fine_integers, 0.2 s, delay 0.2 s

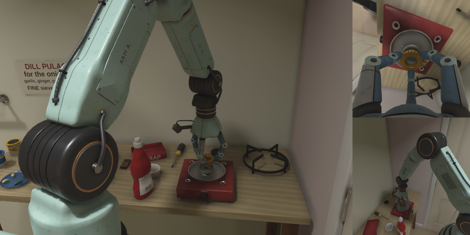R 423 -128 104, 0 0 -100, 100 -9 0, 45, tips 0 -30 146, 27 16 146, -26 15 146. Base. Camera -361 -308 598, 87 30 -40, 31 -95 -5
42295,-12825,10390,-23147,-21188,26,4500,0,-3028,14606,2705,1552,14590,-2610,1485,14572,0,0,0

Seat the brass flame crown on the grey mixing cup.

42454,-12747,9883,-23247,-21074,42,3027,0,-2268,14308,1602,916,14259,-1613,947,14246,-7,-1,0
